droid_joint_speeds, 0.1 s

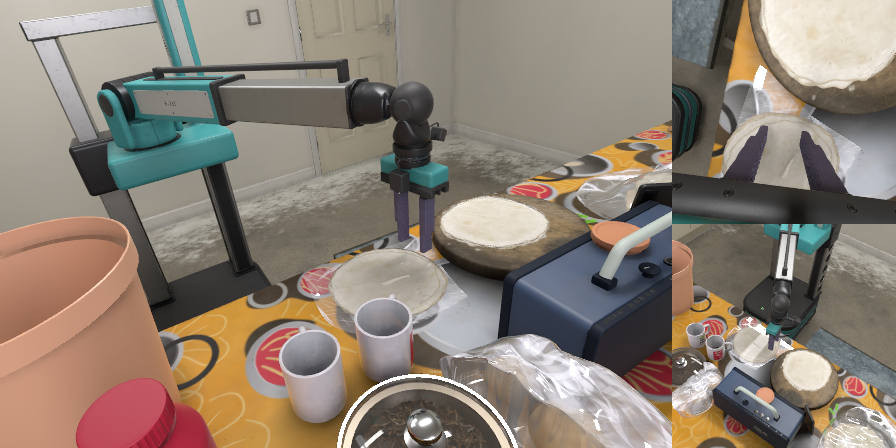R joints -28 90 311 -1 -90 -70, 784 388 805, 1 -2 -100, 99 15 1, 49. Torso joints 552. Camera 1330 -21 1246, -79 35 -50, 47 87 -12

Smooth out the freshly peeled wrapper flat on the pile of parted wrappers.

[-0.09, 0.08, -0.021, -0.23, -0.04, -0.22, 0.55, 0.000]
